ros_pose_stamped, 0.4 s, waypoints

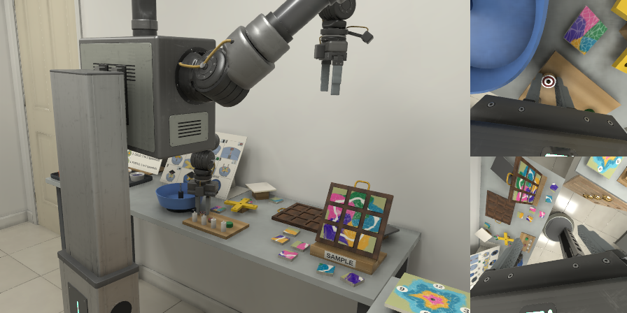R 402 -330 1338, 0 0 -100, -72 -70 0, 110. L 417 192 829, 0 0 -100, 51 -86 0, 26. Base. Camera -545 -888 1415, 70 67 -24, 69 -72 2
right_pose: {position: {x: 0.4024, y: -0.3305, z: 1.3375}, orientation: {x: -0.922, y: 0.388, z: 0.002, w: 0.000}}
right_gripper: {position: 0.1100}
left_pose: {position: {x: 0.4172, y: 0.1925, z: 0.8291}, orientation: {x: -0.964, y: -0.267, z: -0.002, w: 0.002}}
left_gripper: {position: 0.0261}
base: {forward: 0.0000, left: 0.0000, turn_left: 0.000}

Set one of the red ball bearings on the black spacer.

right_pose: {position: {x: 0.4023, y: -0.3305, z: 1.3376}, orientation: {x: -0.922, y: 0.388, z: 0.002, w: 0.000}}
left_pose: {position: {x: 0.4192, y: 0.1951, z: 0.8803}, orientation: {x: -0.964, y: -0.267, z: -0.002, w: 0.001}}
left_gripper: {position: 0.0004}
